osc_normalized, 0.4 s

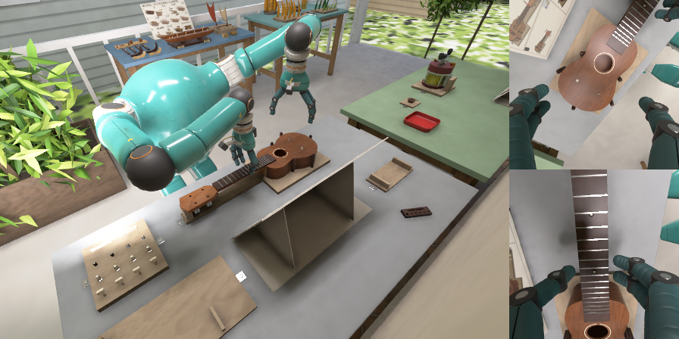R 375 7 92, 0 1 -100, -98 19 1, 48, tips 0 -33 146, 12 32 147, -12 32 147. L 418 198 216, 0 0 -100, -94 -33 0, 116, tips 0 68 146, 12 -65 147, -12 -66 147. Base. Camera 818 -424 646, -50 53 -68, 75 66 -3

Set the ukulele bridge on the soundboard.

[-0.006, -0.003, 0.414, 0.000, 0.000, 0.000, 0.23, 0.000, 0.000, 0.000, 0.000, 0.000, 0.000, 0.000, 0.000, 0.000, 0.002, -0.005, 0.063, 0.000, 0.000, 0.000, -0.41, 0.000, -0.036, -0.004, 0.000, 0.080, 0.002, 0.000, 0.086, 0.003, 0.000, 0.000, 0.000]
